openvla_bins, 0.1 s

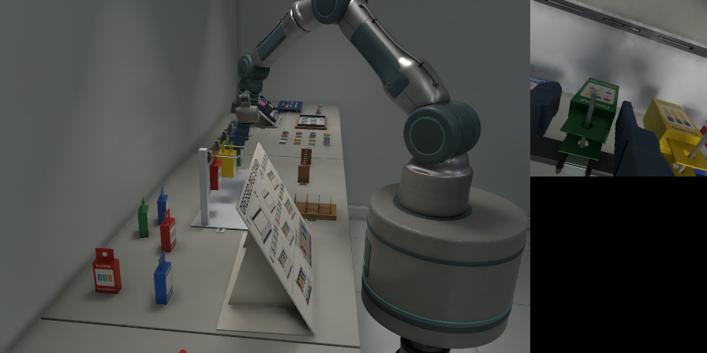R -82 -104 1566, -19 91 36, -12 34 -93, 63. Base. Camera 611, 1 -94 -34

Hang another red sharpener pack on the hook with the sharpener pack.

127 115 120 128 128 128 178 128 128 128
